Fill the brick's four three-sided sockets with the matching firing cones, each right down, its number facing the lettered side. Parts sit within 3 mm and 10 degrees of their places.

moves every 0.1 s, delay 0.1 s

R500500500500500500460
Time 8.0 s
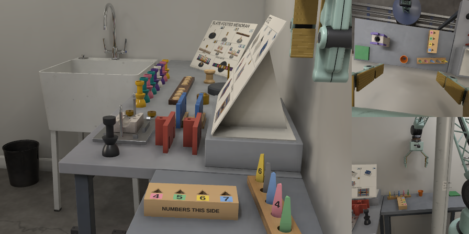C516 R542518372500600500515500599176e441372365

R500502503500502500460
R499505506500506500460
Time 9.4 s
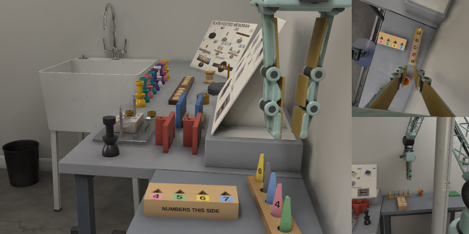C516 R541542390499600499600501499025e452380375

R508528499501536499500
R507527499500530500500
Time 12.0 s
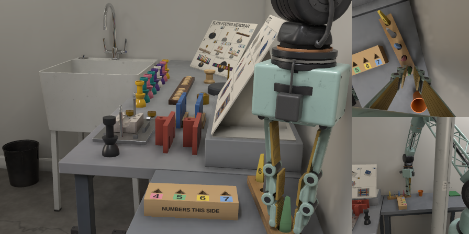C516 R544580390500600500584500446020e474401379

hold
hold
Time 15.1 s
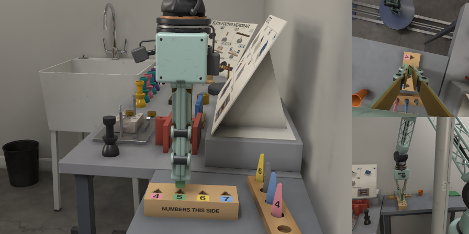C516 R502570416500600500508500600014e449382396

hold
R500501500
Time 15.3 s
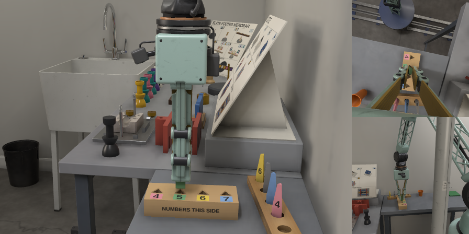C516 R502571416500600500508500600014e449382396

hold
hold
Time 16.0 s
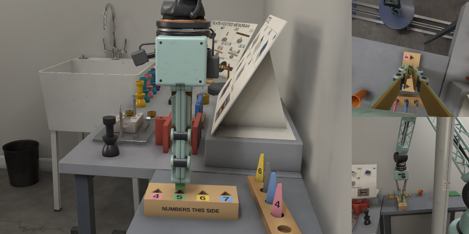C516 R502572416500600500508500600014e450383396

R500505500
R500505500
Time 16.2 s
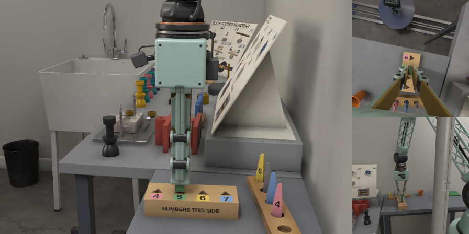C516 R502573416500600500508500600014e451383397

R500504500
R500504500
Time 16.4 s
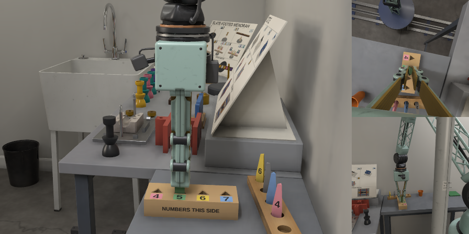C516 R502574417500600500508500600014e451384397

R500506500
R500506500
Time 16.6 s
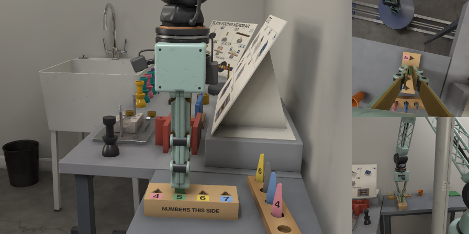C516 R502574417500600500508500600014e452384397

R500504500
hold
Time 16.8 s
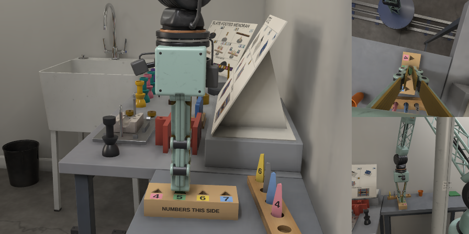C516 R502576417500600500508500600014e453385397

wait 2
R500500500500500500512
hold
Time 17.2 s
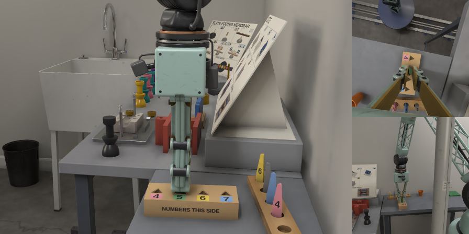C516 R502576417500600500508500600014e453386397

hold
hold
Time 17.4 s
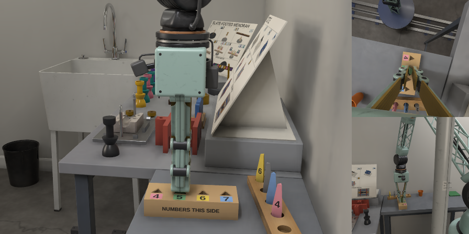C516 R502576417500600500508500600014e453386397

hold
hold
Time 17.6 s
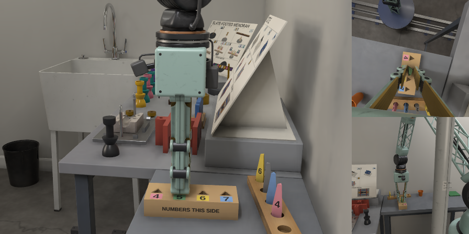C516 R502576417500600500508500600026e453386397

R500497500
R500490500
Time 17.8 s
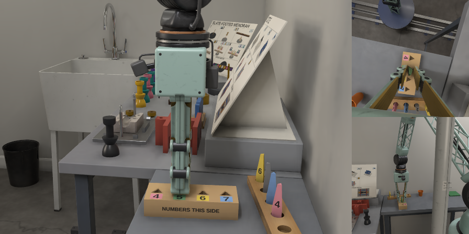C516 R502576417500600500508500600026e453386397

R500478500500501500500
R500464500501502500500
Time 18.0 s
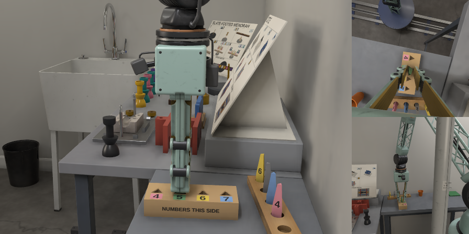C516 R502574417500600500508500600026e452385397

R509459504500506500500
R524465511500512500500
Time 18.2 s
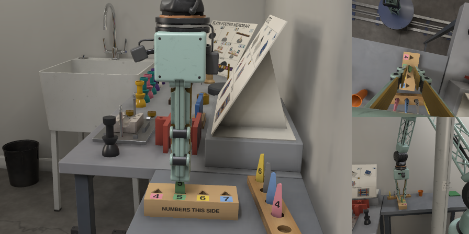C516 R502567417500600500510500600026e447380395

R538479519500519501500
R544491523500523501500
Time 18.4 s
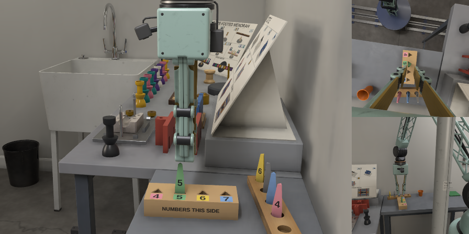C516 R506559418501600500517500599026e443377394

R547498524500525500500
R547502524500525499500
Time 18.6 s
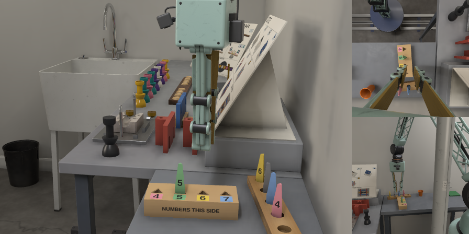C516 R515557423499600500533500594026e446380395

R546502523500524499500
R544502523500522499500
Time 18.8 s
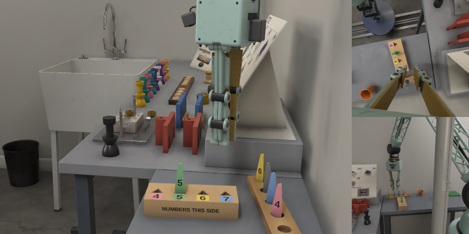C516 R524557427499600500549501587026e452385398

R540506521501519498500
R533510517501514498500
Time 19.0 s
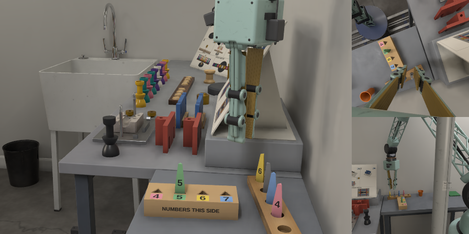C516 R533557432498600499563502578026e457390401

R524514512501509498500
R514517507501505498500
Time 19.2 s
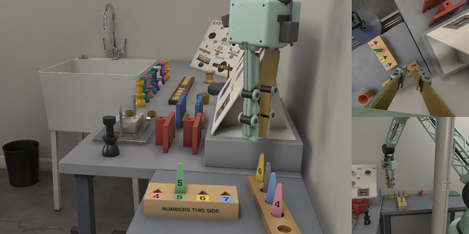C516 R540558436498600499571502571026e461395403

R505514502
R502509500
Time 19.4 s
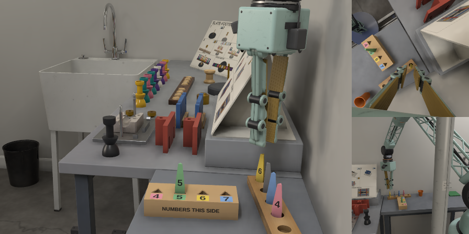C516 R544562437498600499574502568026e464398404

R500505500
R500503500
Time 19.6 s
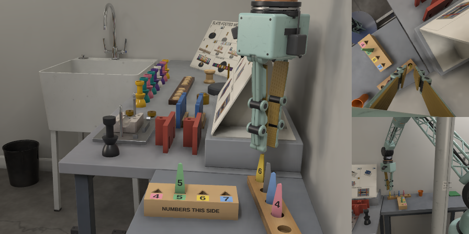C516 R544564437499600500574501567026e465399404

hold
hold
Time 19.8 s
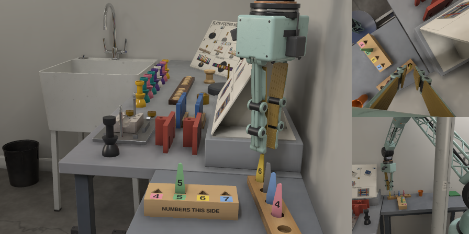C516 R544564437500600500574500567026e465399404

hold
R500505500
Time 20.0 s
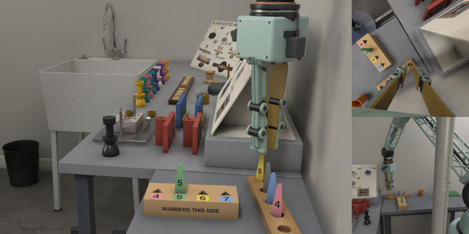C516 R544565437500600500574500567026e465399404

R500512500500501500500
R500522500500502500500
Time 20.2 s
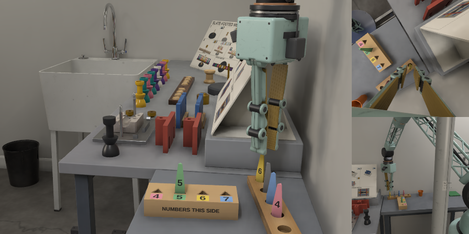C516 R544566437500600500574500567026e465399404

R500527500500502500500
R500527500
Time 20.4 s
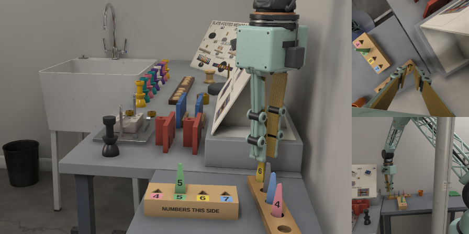C516 R544571437500600500575500566026e467401405

R499522500
R499515500
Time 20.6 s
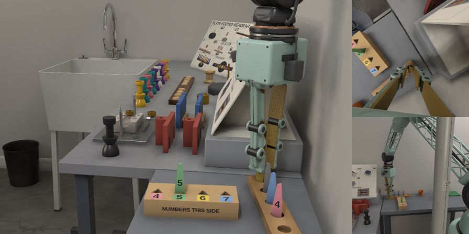C516 R544576437499600500575501566026e470405406

R500510500
hold
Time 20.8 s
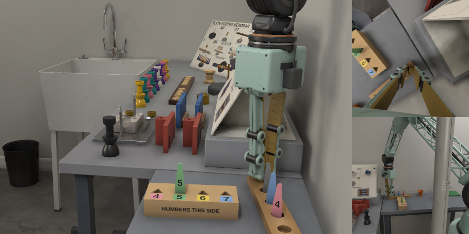C516 R544579437499600500575500566026e471407407

hold
hold
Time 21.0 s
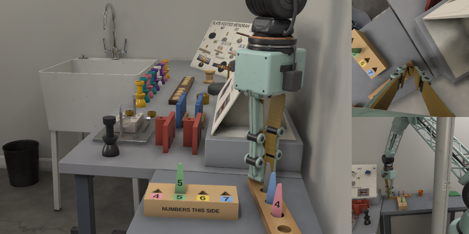C516 R544580437500600500575500566026e471407407

R500500500500500500474
hold
hold
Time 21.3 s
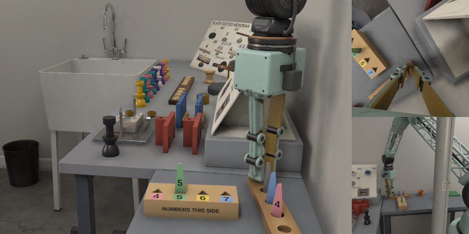C516 R544580437500600500575500566025e471407407

hold
hold
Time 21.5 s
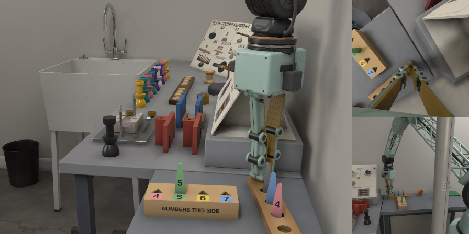C516 R544580437500600500575500566014e471407407

hold
R500499500
R500493500
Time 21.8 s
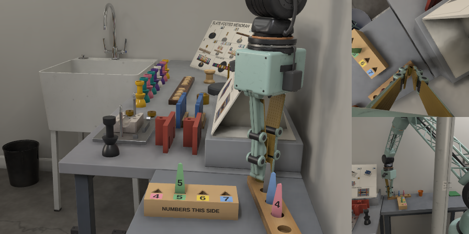C516 R544580437500600500575500566014e471407407

R500484500
R498469498500495500500
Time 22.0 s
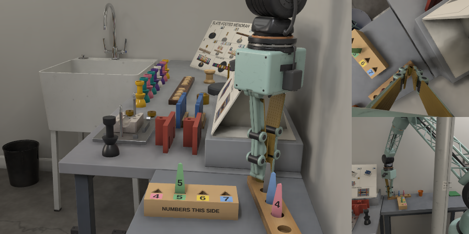C516 R544579437500600500575500566014e471407407

R494460496500489500500
R481461487500482500500
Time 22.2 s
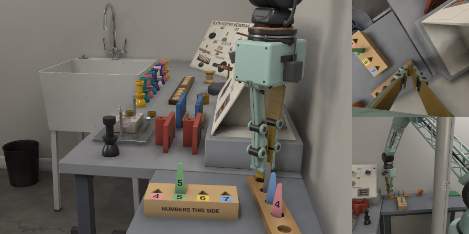C516 R544573437500600500574500567014e468403406

R469472479500477501500
R460485472499474501500
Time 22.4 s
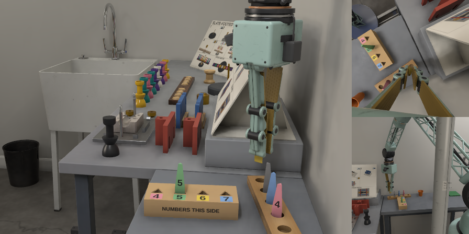C516 R541565435501600500565499576014e463396403

R458494470499473501500
R457501470499474502500
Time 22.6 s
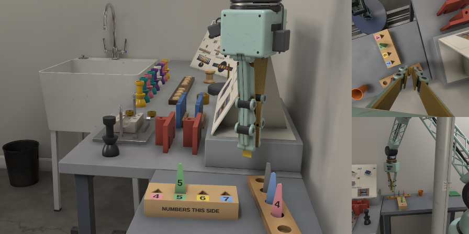C516 R533561430502600501550498587014e457390399

R459504471499476502500
R465509476499481502500
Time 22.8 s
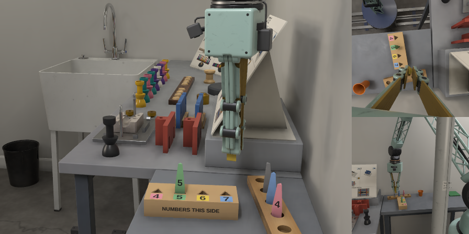C516 R524561424502600501532498595014e452385396

R473514482498485502500
R485519490498490502500
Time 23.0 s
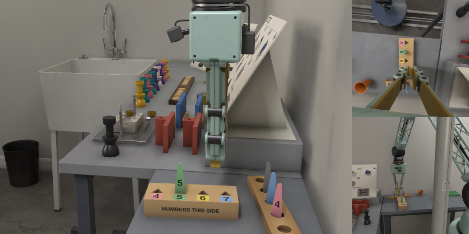C516 R516562418502600502518498598014e450382393

R494519496499495502500
R499514499499498501500
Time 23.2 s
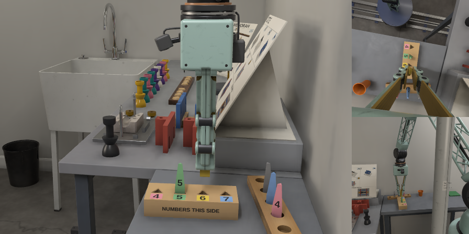C516 R512566416501600501510499599014e451383393

R500508500
R500504500
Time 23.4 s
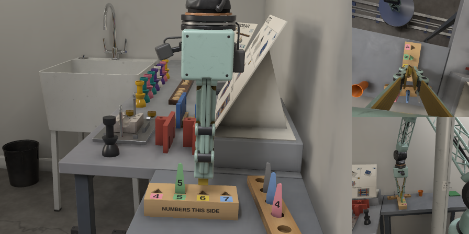C516 R512569416500600500508500600014e453385394

R500504500
R500503500
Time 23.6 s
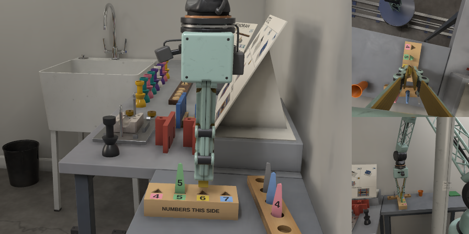C516 R512570416500600500508500600014e453385395

hold
R500501500
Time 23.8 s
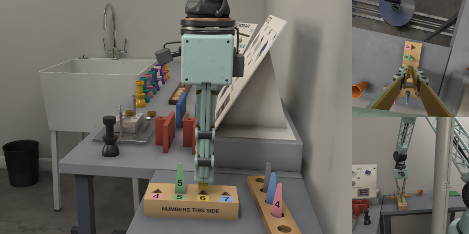C516 R512571416500600500508500600014e454386395

hold
hold
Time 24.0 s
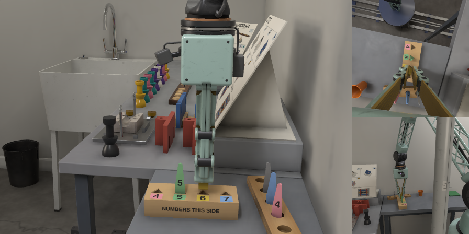C516 R512571416500600500508500600014e454386395

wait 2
R500502500
R500503500
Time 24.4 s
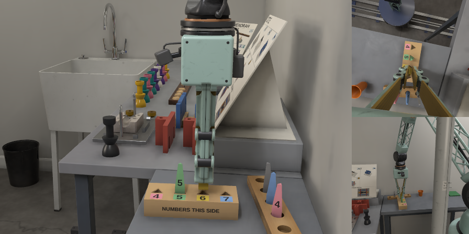C516 R512571416500600500508500600014e454386395

R500505500
R500505500
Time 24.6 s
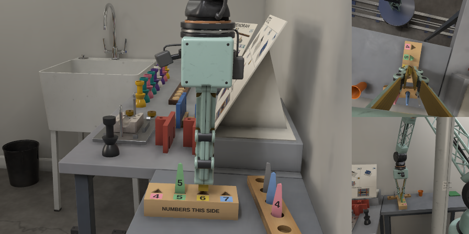C516 R512572416500600500508500600014e454386395

R500505500
R500504500
